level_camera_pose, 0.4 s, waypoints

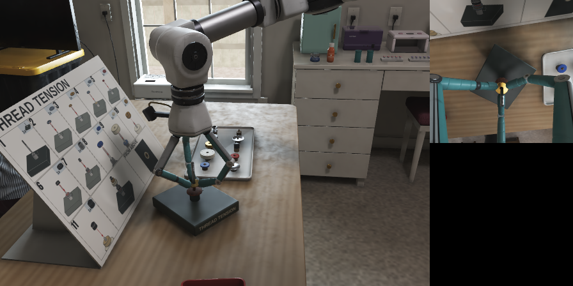R -56 454 676, 0 100 0, 73 0 68, 19, tips 0 -15 166, 15 8 166, -14 8 167. Base. Camera 494, -1 45 89, 100 3 0
R486613419500600500573500568019t500500500i500500500m500500500 B500500500

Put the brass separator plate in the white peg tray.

R486598420500600500573500568004t500501500i496499498m503499498
